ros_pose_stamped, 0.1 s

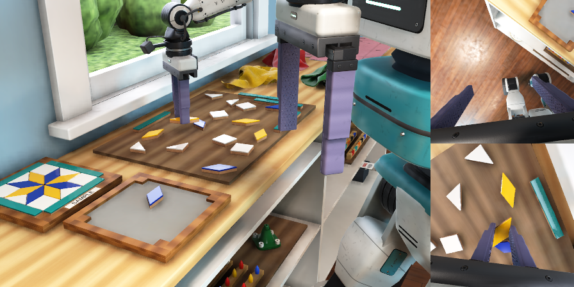R 395 -501 53, 0 0 -100, 19 -98 0, 30. L 340 180 252, 0 0 -100, 0 -100 0, 128. Base. Camera 571 701 485, -20 -90 -39, -97 22 -2
right_pose: {position: {x: 0.3947, y: -0.5012, z: 0.0533}, orientation: {x: 0.995, y: 0.096, z: -0.002, w: 0.000}}
right_gripper: {position: 0.0301}
left_pose: {position: {x: 0.3401, y: 0.1796, z: 0.2516}, orientation: {x: -1.000, y: 0.000, z: 0.000, w: 0.000}}
left_gripper: {position: 0.1280}
base: {forward: 0.0000, left: 0.0000, turn_left: 0.000}

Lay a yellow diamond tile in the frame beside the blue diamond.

right_pose: {position: {x: 0.4158, y: -0.4525, z: 0.0533}, orientation: {x: 1.000, y: 0.028, z: 0.000, w: -0.002}}
right_gripper: {position: 0.0242}
left_pose: {position: {x: 0.3401, y: 0.1797, z: 0.2516}, orientation: {x: -1.000, y: 0.000, z: 0.000, w: 0.000}}
